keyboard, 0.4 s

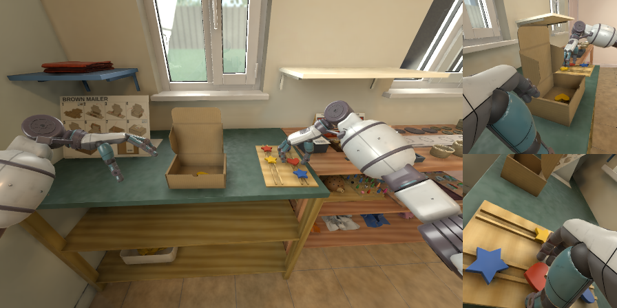R 285 416 604, 0 100 4, -96 -1 27, 65, tips 21 15 153, 30 100 154, 6 101 154. L -341 341 468, 53 84 -14, -66 31 -68, 116, tips 21 10 153, 30 -126 155, 6 -126 154. Base. Head -3 33. Camera 444, 0 54 84, 100 0 0

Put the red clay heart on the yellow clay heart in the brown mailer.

R> r4 x12 thumb 0 8 0 index 0 -6 0 middle 0 -6 0 L> x1
